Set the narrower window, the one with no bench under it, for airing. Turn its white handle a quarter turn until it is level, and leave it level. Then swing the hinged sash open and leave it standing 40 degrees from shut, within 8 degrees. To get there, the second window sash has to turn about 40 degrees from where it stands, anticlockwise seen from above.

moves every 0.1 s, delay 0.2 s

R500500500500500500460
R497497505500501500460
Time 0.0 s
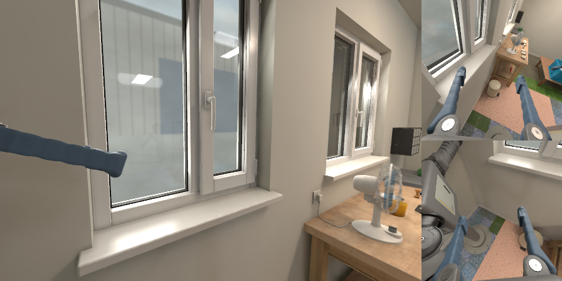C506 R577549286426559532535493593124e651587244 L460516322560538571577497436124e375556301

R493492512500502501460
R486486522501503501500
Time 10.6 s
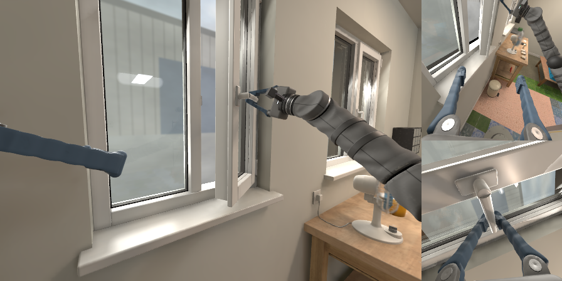C506 R543476425444476580523404487008e595539306 L460516322560538570577497436124e375556301

R517495494501491500500
R512495495501494500500
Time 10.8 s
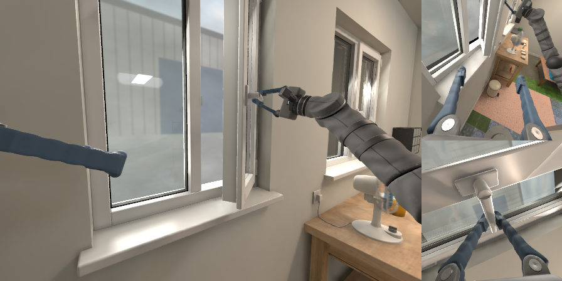C506 R548476423438475574525404489008e595541307 L460516322560538570577497436124e375556301

hold
R503496497
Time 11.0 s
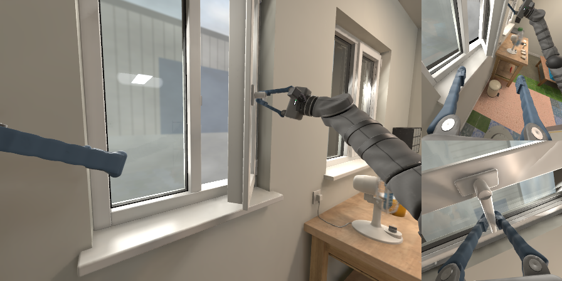C506 R551476422434475571525404490008e593540307 L460516322560538570577497436124e375556301

hold
hold
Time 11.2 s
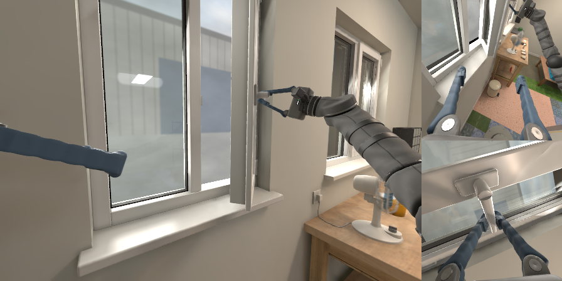C506 R552476422433475570525404490008e592538307 L460516322560538571577497436124e375556301

hold
R500497499500500500500
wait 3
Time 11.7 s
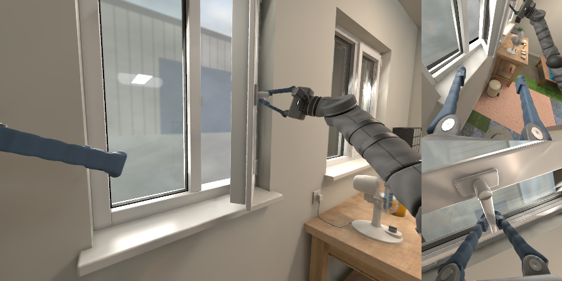C506 R552476422433475570526404490008e592538307 L460516322560538571577497436124e375556301

R500498500
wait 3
R500500499500500500540
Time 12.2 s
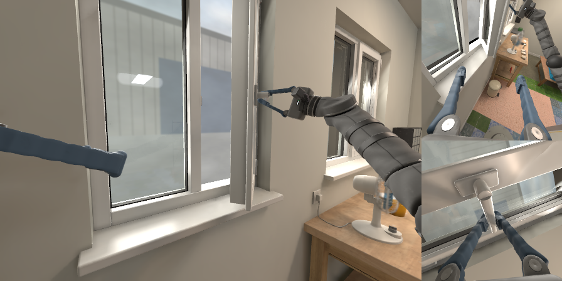C506 R552476422433475570526404491008e592538307 L460516322560538571577497436124e375556301

R500500500500500500540
R500500500500500500540
R500500500500500500540
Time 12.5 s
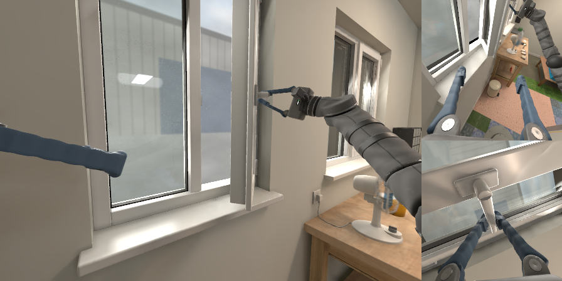C506 R552476422433475570526404491008e592538307 L460516322560538571577497436124e375556301

R499502501500500500540
R500502501500500500523
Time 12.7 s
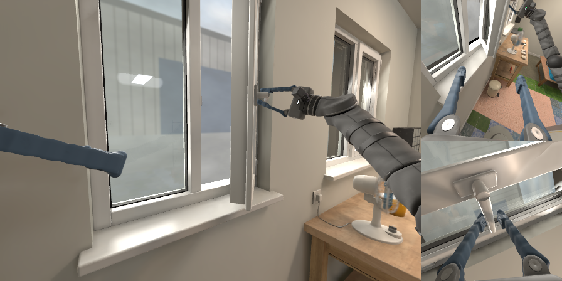C506 R552475422433475570526404490039e592538307 L460516322560538571577497436124e375556301

R500501500
hold
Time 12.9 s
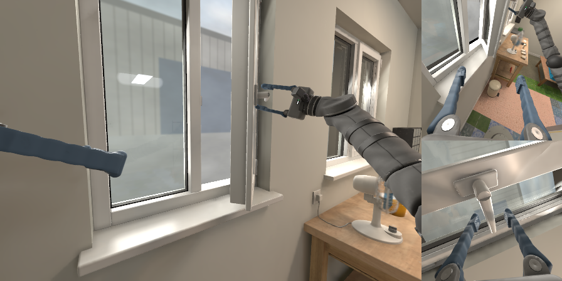C506 R552476422433475570526404490070e592538307 L460516322560538571577497436124e375556301

R501501500
R505502494
R512503487
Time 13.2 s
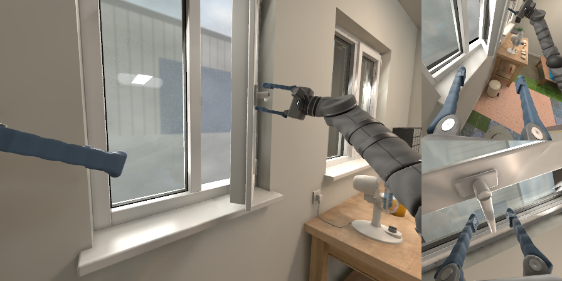C506 R552476422433475570526404490071e592538307 L460516322560538571577497436124e375556301

R522507477
R532511468501499500500
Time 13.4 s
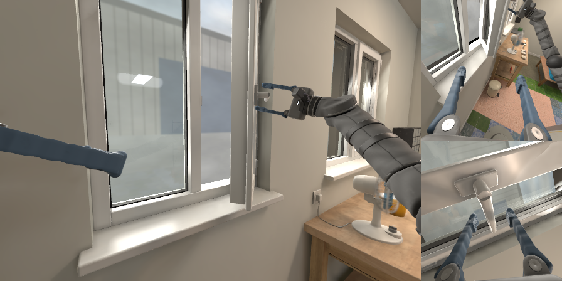C506 R552476422433475570526404490071e593539307 L460516322560538571577497436124e375556301

R537514462
R538515460
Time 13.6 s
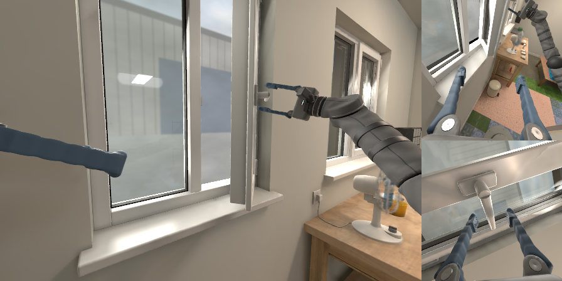C506 R556477419433475570526404491071e600543306 L460516322560538570577497436124e375556301

R535514463
R531512467
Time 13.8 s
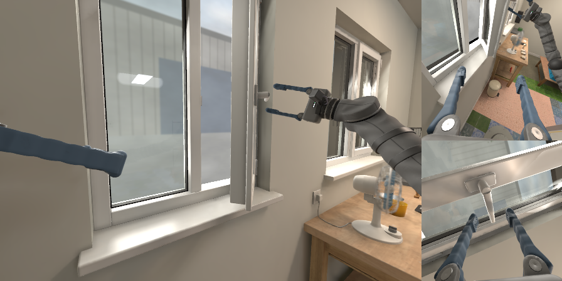C506 R562479412433475570526404490071e610548302 L460516322560538570577497436124e375556301

R524509474
R518507481
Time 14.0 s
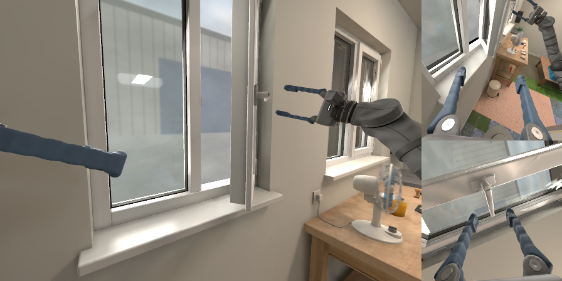C506 R568482405433474570526404490071e619553297 L460516322560538570577497436124e375556301

R510504489
hold
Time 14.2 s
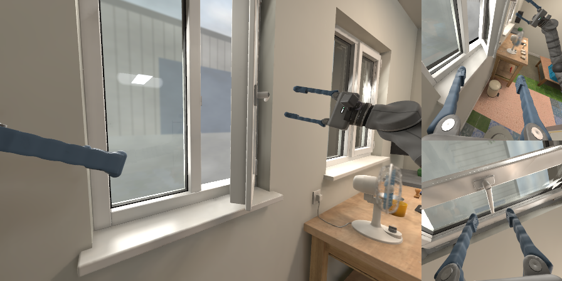C506 R573484400433474570526404490071e624556293 L460516322560538570577497436124e375556301

hold
hold
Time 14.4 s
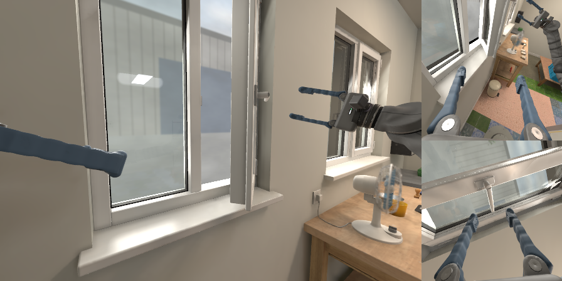C506 R575485398433474569526404490071e627557291 L460516322560538570577497436124e375556301

R500500500
hold
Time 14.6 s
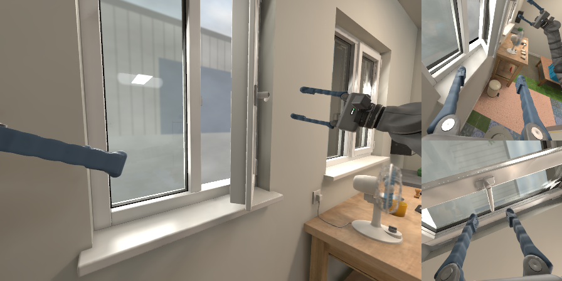C506 R576485397432474569526404490071e627557291 L460516322560538571577497436124e375556301

hold
hold
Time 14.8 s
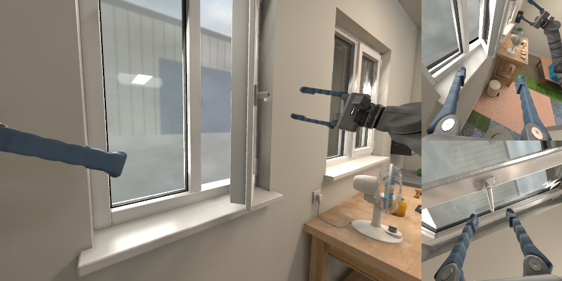C506 R576485397432474569526404490071e627557291 L460516322560538571577497436124e375556301

hold
hold
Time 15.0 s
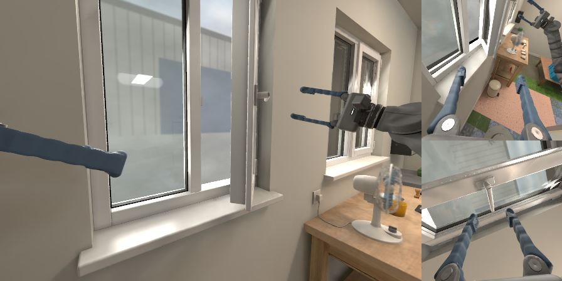C506 R576485397432474569526404490071e627557291 L460516322560538571577497436124e375556301

hold
hold
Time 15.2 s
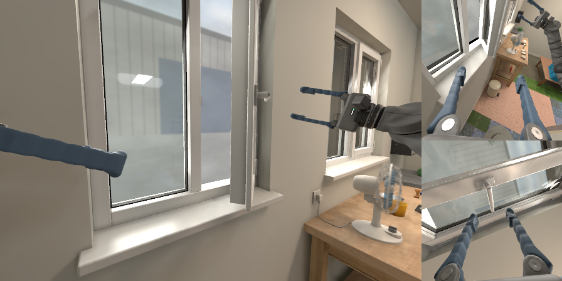C506 R576485397432474569526404490071e627557291 L460516322560538571577497436124e375556301

hold
hold
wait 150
done
